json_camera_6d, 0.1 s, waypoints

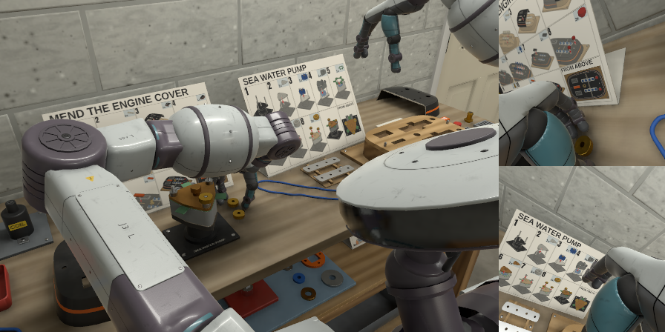R 323 -273 1011, 1 86 51, -39 -47 79, 119, tips 21 -12 152, 30 128 154, 6 128 154. L -41 88 1047, -3 86 51, 92 22 -32, 44, tips 21 -26 153, 34 -90 154, 9 -90 154. Camera 632, -2 -86 -51
{"right": {"position": [0.323, -0.273, 1.011], "rotation": [-0.921, 0.212, -0.328, -0.390, -0.468, 0.793], "gripper": 0.119, "thumb": [0.021, -0.012, 0.152], "index": [0.030, 0.128, 0.154], "middle": [0.006, 0.128, 0.154]}, "left": {"position": [-0.041, 0.088, 1.047], "rotation": [0.388, -0.464, 0.796, 0.921, 0.219, -0.322], "gripper": 0.044, "thumb": [0.021, -0.026, 0.153], "index": [0.034, -0.090, 0.154], "middle": [0.009, -0.090, 0.154]}}

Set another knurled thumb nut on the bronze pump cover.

{"right": {"position": [0.323, -0.274, 1.011], "rotation": [-0.920, 0.217, -0.327, -0.392, -0.469, 0.792], "gripper": 0.119, "thumb": [0.022, -0.012, 0.152], "index": [0.030, 0.128, 0.155], "middle": [0.006, 0.128, 0.154]}, "left": {"position": [-0.041, 0.089, 1.048], "rotation": [0.392, -0.460, 0.797, 0.920, 0.221, -0.325], "gripper": 0.037, "thumb": [0.021, -0.030, 0.153], "index": [0.034, -0.085, 0.154], "middle": [0.009, -0.085, 0.154]}}
